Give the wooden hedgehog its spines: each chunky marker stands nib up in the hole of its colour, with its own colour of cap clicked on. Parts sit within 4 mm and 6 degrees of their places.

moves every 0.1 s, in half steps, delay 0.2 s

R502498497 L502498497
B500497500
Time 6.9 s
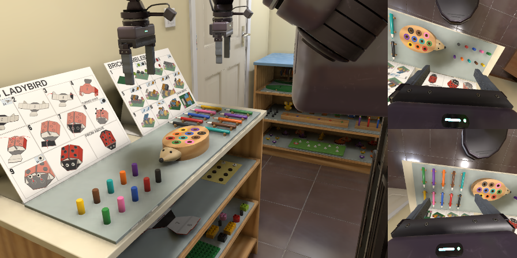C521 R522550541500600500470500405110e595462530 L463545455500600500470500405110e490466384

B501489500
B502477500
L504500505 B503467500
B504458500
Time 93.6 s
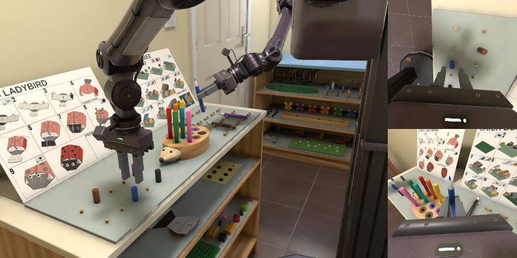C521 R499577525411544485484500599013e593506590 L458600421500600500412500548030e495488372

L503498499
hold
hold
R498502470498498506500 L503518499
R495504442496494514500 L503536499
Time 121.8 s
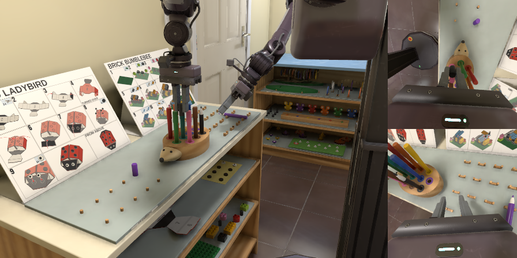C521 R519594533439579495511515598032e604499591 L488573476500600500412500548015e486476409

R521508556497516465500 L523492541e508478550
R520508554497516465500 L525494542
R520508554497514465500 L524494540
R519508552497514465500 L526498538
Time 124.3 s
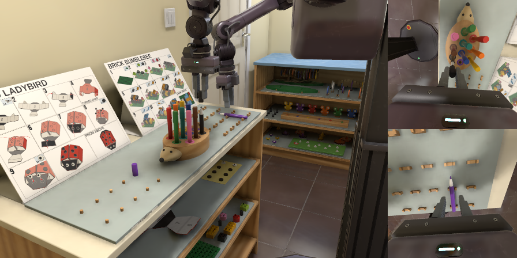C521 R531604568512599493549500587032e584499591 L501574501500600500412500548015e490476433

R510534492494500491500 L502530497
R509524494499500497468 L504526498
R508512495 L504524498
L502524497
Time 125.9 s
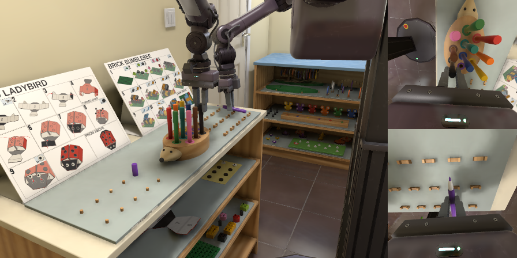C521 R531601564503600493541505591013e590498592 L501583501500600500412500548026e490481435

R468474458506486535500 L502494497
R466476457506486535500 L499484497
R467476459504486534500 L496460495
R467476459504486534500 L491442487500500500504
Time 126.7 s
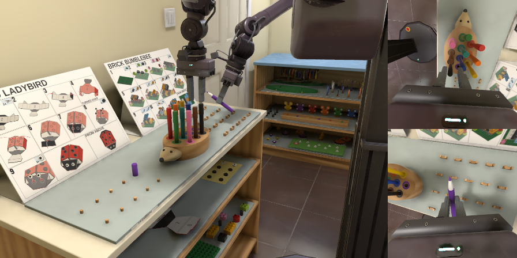C521 R516590547453588496515512598013e604495591 L494573493500600500412500548030e489474425

R466474457506486535500 L429514430
R468474458506486535500 L432522432
R468474458505486537500 L435532432e497508460
R468474458505486537500 L436540433
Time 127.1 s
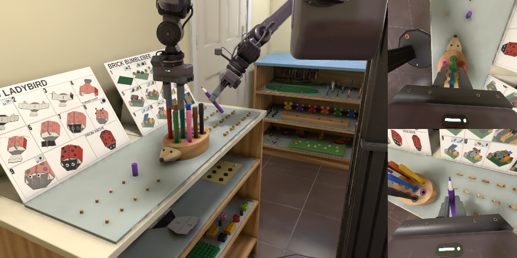C521 R509585538433574494501509600013e605497591 L478576478500600500412500548030e487474411

R467474459505486537500 L439548437
R467474459506486535500e459532497 L441556440
R472476465507488530500e457528496 L443560441
R479482474505490525500e470526495 L448560445
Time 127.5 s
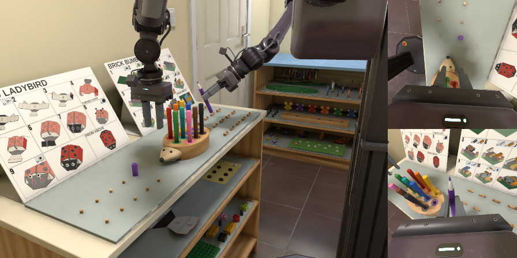C521 R501579529416554488488504599013e599503591 L464587464500600500412500548030e486479404

R490488482503494514500e483516496 L456552455
L466540464e498538492
R501498498 L484520477e499532490
L498506492
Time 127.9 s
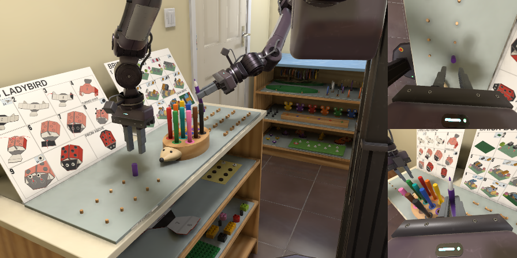C521 R498577525411544485484500599013e595507590 L453599454500600500412500548030e486486401

hold
hold
hold
hold
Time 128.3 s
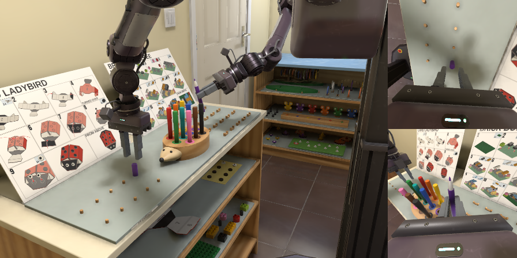C521 R498577525411544485484500599013e594506590 L453600453500600500412500548030e486488400

hold
L503496499
hold
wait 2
R496504476498496511500 L503518499
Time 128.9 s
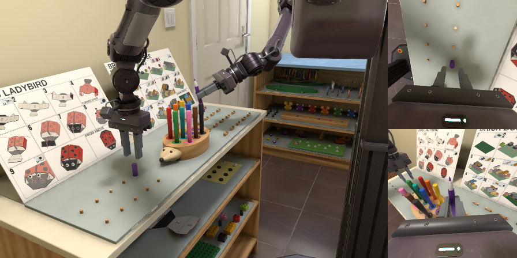C521 R498577525411544485484500599013e594506590 L453599453500600500412500548030e486488400

R491508451494490520500 L503538499
R488512437495486526500 L504542498
R486516436494486527500 L503536499
R491522451495490518500 L501530498
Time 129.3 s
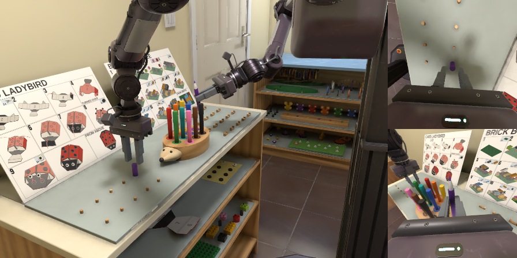C521 R496579517408532478477500597013e588514587 L453606453500600500412500548030e486492402

R495526471498494511500 L501522498500500500470
R500524486 L503510499
R502522497
R502520501
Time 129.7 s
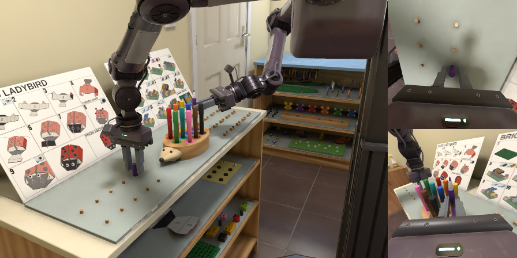C521 R494584509406523473472500596013e583522583 L453611453500600500412500548030e486495404

R503518499
hold
R501502498
hold
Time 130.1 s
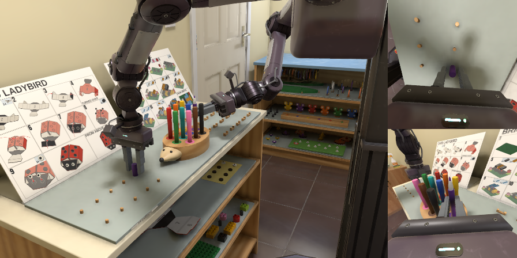C521 R494588510406522473472500596013e582525581 L453611453500600500412500548030e486495404

hold
R503498499
hold
hold
R501514498 L501468498
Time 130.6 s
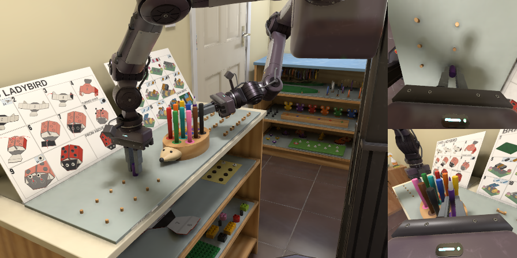C521 R494588510406523473472500596013e582525581 L453611453500600500412500548015e486495404

R501530498 L503436499
R501528498 L511418509e499452487
R503520499500500500513e487512491 L520414520e501448498
R503510499 L534424539
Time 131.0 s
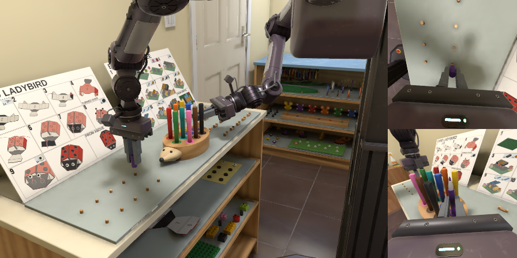C521 R494593509407523473472500596013e581528579 L454599454500600500412500548015e486488400

L545438555
L550446566
L554450568
R504498500 L555452566
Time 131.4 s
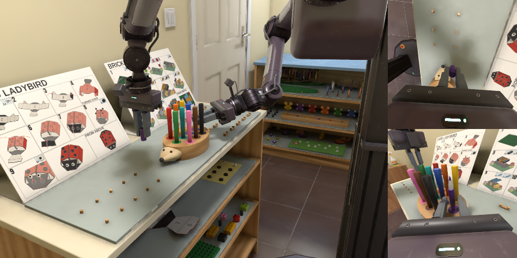C521 R494595509407523473472500596026e580529579 L463585466500600500412500548015e486480404

R513494501 L555454566e502482552
R535486508501500498500 L557460570e505480558
R556476517502500494500 L558466573
R565464535503500488500 L561474575
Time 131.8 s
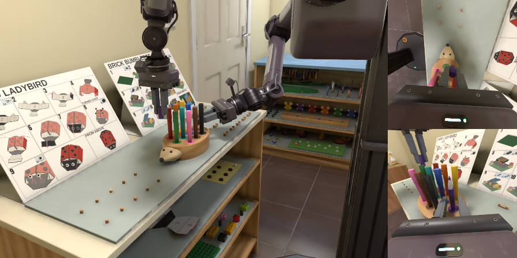C521 R498593510407523473472500596026e582527580 L474575481500600500412500548015e487476414

R566454550504500486534 L561482575
R556450560505500484500 L559492574
R547448564505500484500 L559498571e520504572
R539454554504500486500 L551502561e527488570
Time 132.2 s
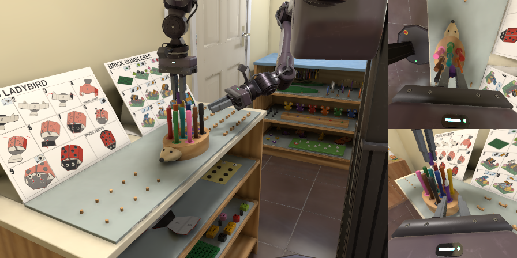C521 R512584522410534474472500596026e598510589 L488571499500600500412500548015e489476430

R529464540502500489500 L539502547e525486554
R516478520502500494500 L521500523
R505492503
hold
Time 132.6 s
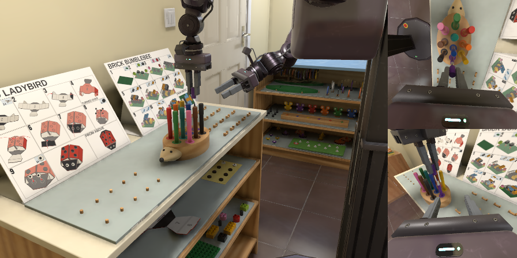C521 R518576531413542475473500596060e613495589 L496571510500600500412500548015e494474441

hold
hold
hold
R504500500 L505498496
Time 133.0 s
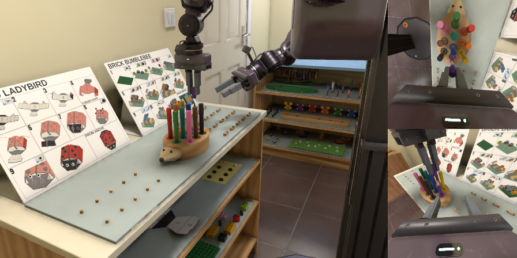C521 R518576531413542475472500596060e613495589 L496571510500600500412500548015e494474441

hold
hold
hold
hold
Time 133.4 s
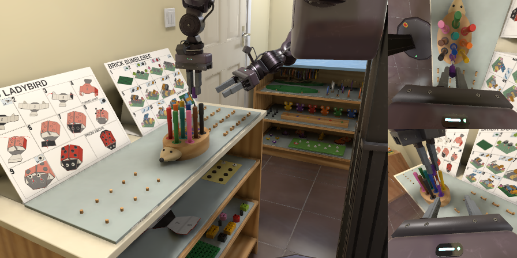C521 R518577531413542475473500596060e614495589 L496571510500600500412500548015e493474441

hold
L502512497
L502524497
L501530498
L499532497
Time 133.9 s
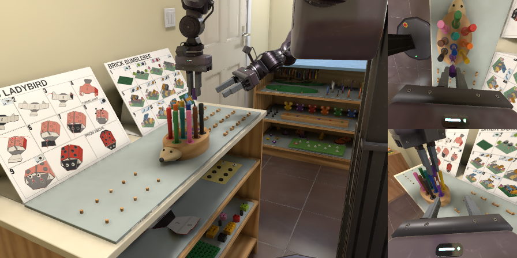C521 R518577531413542475473500596060e614495589 L496574510500600500412500548015e493476441

L501530498
L502526497
L502526497
L501524498
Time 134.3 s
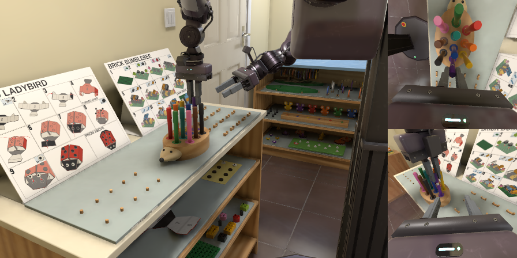C521 R518577531413542475473500596060e614495589 L496581510500600500412500548015e493480442

L502520497
L502524494
L500524496
hold
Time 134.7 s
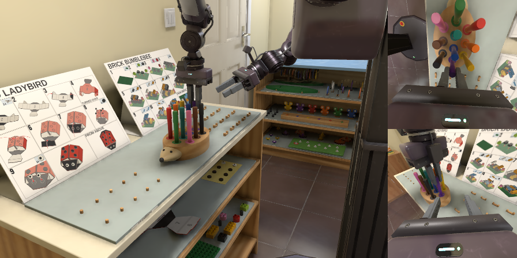C521 R519576531413542475473500596060e613495589 L496583510500600501412499548015e493482443

L502522494
hold
L503520492
L502510494
L502500494500500500511
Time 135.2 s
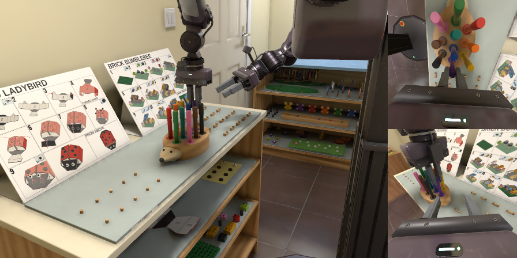C521 R518577531413542475472500596060e613495590 L496583510500600500412500548015e493482443

hold
L503500495
hold
hold
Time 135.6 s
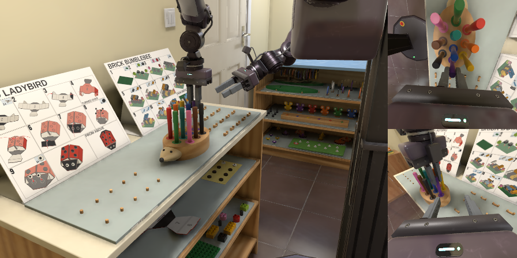C521 R518577532413542475473500596060e614495589 L496583510500600500412500548015e493482442

hold
hold
hold
L501496498
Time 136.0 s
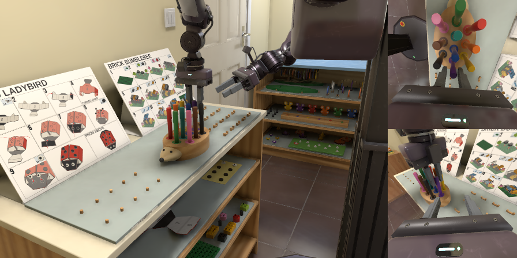C521 R518577531413542475473500596060e614495589 L496583510500600500412500548026e493482442

L501492498
L500484496
L499462494
L498440489500500500534e500462488
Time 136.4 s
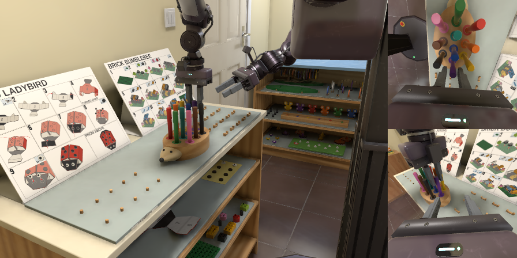C521 R518577531413542475473500596060e614495589 L496582510500600500412500548026e493481442

L487430468e495454471
L476430449e489456447
L466436435e487460435
L463444431e495452435
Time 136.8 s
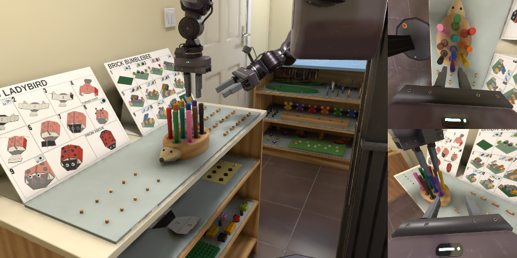C521 R518577532413542475472500596060e614495589 L494569505500600500412500548034e491472434

L468454439e502454449
L478464453e505466463
L490480475
L498494492
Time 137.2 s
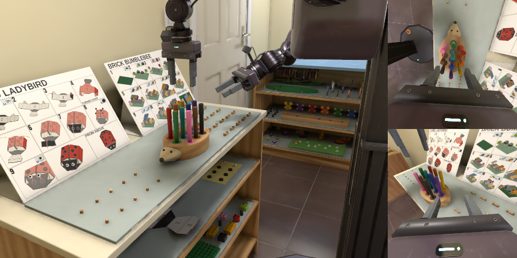C521 R518576531413542475472500596060e614495589 L486558492500600500412500548060e491462421

hold
hold
hold
hold
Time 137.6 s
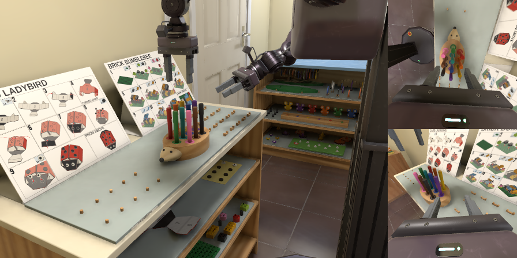C521 R518577532413542475473500596060e614495589 L485556490500600500412500548060e491461420

L500498496
L500500496
hold
hold
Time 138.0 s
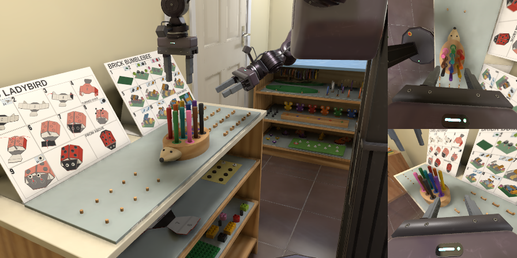C521 R518577531413542475472500596060e614495589 L485556490500600500412500548060e491461420

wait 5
L499498497
hold
hold
hold
hold
